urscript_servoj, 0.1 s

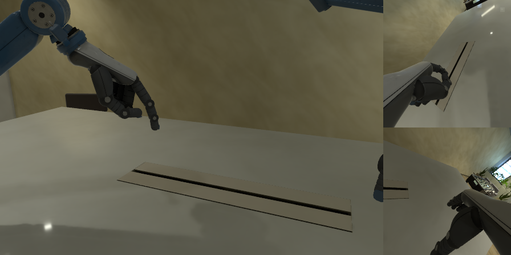R joints 100 17 -99 88 -117 74 -102, 829 63 247, 0 0 -100, 100 0 0, 136, tips 21 -15 175, 30 148 177, 6 149 178, -18 150 173, -40 147 146. L joints -12 56 36 130 59 -94 23, 514 560 207, -4 -2 -100, -99 -14 4, 0, tips 46 -111 134, 41 -156 172, 7 -57 91, -14 -54 84, -31 -53 78. Torso joints 462. Camera 438 -154 407, 33 90 -28, 94 -35 -1
servoj([1.7370, 0.2913, -1.7203, 1.5415, -2.0430, 1.2909, -1.7884]) # right
rq_move(0) # right
set_thumb([0.021, -0.015, 0.175]) # right
set_index([0.030, 0.148, 0.177]) # right
set_middle([0.006, 0.149, 0.178]) # right
set_ring([-0.018, 0.150, 0.173]) # right
set_little([-0.040, 0.147, 0.146]) # right
servoj([-0.2169, 0.9793, 0.6325, 2.2649, 1.0235, -1.6368, 0.4023]) # left
rq_move(255) # left
set_thumb([0.046, -0.111, 0.134]) # left
set_index([0.041, -0.156, 0.172]) # left
set_middle([0.007, -0.057, 0.091]) # left
set_ring([-0.014, -0.054, 0.084]) # left
set_little([-0.031, -0.053, 0.078]) # left
set_torso([0.462])

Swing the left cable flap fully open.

servoj([1.7372, 0.2925, -1.7196, 1.5434, -2.0422, 1.2909, -1.7879]) # right
servoj([-0.1077, 1.0395, 0.4139, 2.2210, 0.9097, -1.5922, 0.5870]) # left
set_ring([-0.014, -0.054, 0.083]) # left
